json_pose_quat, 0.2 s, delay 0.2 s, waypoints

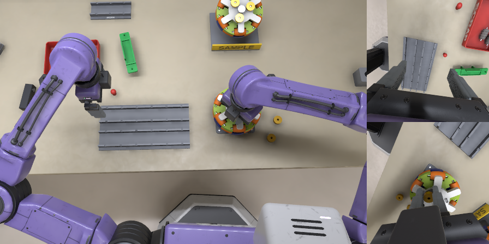R 424 -2 98, 0 0 -100, 66 76 0, 24. L 437 362 177, 0 0 -100, 100 8 0, 94. Base. Camera 142 132 963, 29 1 -96, 4 -100 0
{"right": {"position": [0.424, -0.002, 0.098], "rotation": [0.002, -0.350, -0.937, 0.000], "gripper": 0.024}, "left": {"position": [0.437, 0.362, 0.177], "rotation": [0.001, -0.680, -0.734, 0.002], "gripper": 0.094}, "base": [0.000, 0.000, 0.000]}

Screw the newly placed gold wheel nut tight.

{"right": {"position": [0.424, -0.003, 0.098], "rotation": [-0.001, -0.346, -0.938, 0.002], "gripper": 0.032}, "left": {"position": [0.438, 0.361, 0.177]}, "base": [0.000, 0.000, -0.001]}
